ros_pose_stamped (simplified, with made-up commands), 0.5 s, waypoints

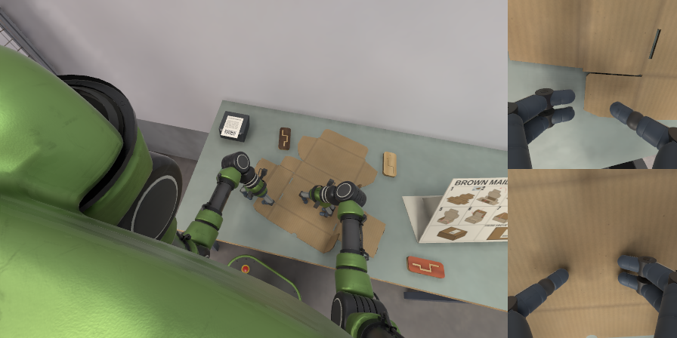R 473 -11 10, 0 0 -100, 0 -100 0, 59, tips 0 -38 136, 12 38 137, -12 38 137. L 371 197 23, -1 -10 -99, 1 -99 10, 39, tips 0 29 130, 12 -28 130, -12 -27 131. Base. Camera 82 34 926, 39 25 -89, 53 -85 0
right_pose: {position: {x: 0.4727, y: -0.0113, z: 0.0102}, orientation: {x: -1.000, y: -0.001, z: -0.001, w: 0.000}}
right_gripper: {position: 0.0588}
right_thumb: {thumb_x: 0.0000, thumb_y: -0.0376, thumb_z: 0.1360}
right_index: {index_x: 0.0115, index_y: 0.0380, index_z: 0.1373}
right_middle: {middle_x: -0.0115, middle_y: 0.0384, middle_z: 0.1373}
left_pose: {position: {x: 0.3709, y: 0.1966, z: 0.0230}, orientation: {x: 0.999, y: 0.002, z: -0.004, w: 0.051}}
left_gripper: {position: 0.0393}
left_thumb: {thumb_x: 0.0000, thumb_y: 0.0288, thumb_z: 0.1296}
left_index: {index_x: 0.0115, index_y: -0.0276, index_z: 0.1304}
left_middle: {middle_x: -0.0115, middle_y: -0.0275, middle_z: 0.1305}
base: {forward: 0.0000, left: 0.0000, turn_left: 0.000}

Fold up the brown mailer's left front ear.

right_pose: {position: {x: 0.4712, y: -0.0122, z: -0.0010}, orientation: {x: -1.000, y: -0.001, z: 0.001, w: -0.001}}
right_gripper: {position: 0.0609}
right_thumb: {thumb_x: 0.0000, thumb_y: -0.0406, thumb_z: 0.1380}
right_index: {index_x: 0.0115, index_y: 0.0371, index_z: 0.1394}
right_middle: {middle_x: -0.0115, middle_y: 0.0365, middle_z: 0.1393}
left_pose: {position: {x: 0.3742, y: 0.1866, z: 0.0018}, orientation: {x: 0.999, y: 0.002, z: -0.005, w: 0.051}}
left_gripper: {position: 0.0394}
left_thumb: {thumb_x: 0.0000, thumb_y: 0.0296, thumb_z: 0.1296}
left_index: {index_x: 0.0115, index_y: -0.0277, index_z: 0.1304}
left_middle: {middle_x: -0.0115, middle_y: -0.0278, middle_z: 0.1306}
base: {forward: 0.0000, left: -0.0002, turn_left: 0.000}
